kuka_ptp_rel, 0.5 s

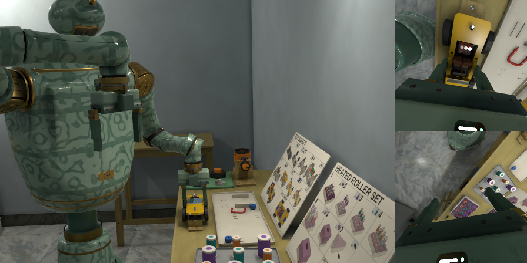R joints 118 38 -101 116 -104 103 -137, 387 -139 386, 0 0 -100, 0 100 0, 110. L joints -25 33 1 130 67 -116 8, 223 327 59, 2 0 -100, 78 63 2, 60. Torso joints 407. Base. Camera 1130 -748 569, -62 76 -17, 78 63 -4

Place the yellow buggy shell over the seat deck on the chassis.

L: PTP_REL {A1 -0.46, A2 0.57, A3 0.73, A4 1.26, A5 1.38, A6 -0.52, A7 0.76}
L: GRIP(74.6)
